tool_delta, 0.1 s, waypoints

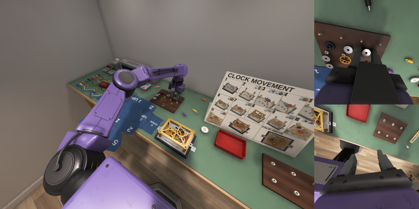R 379 224 60, 0 100 0, 100 0 -8, 62. L 127 511 554, 0 100 0, 82 0 -58, 32. Base. Head 32 46. Camera 538, 0 72 69, 100 0 0

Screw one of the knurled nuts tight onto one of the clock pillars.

L500500499500500499468 B500500500 E499500
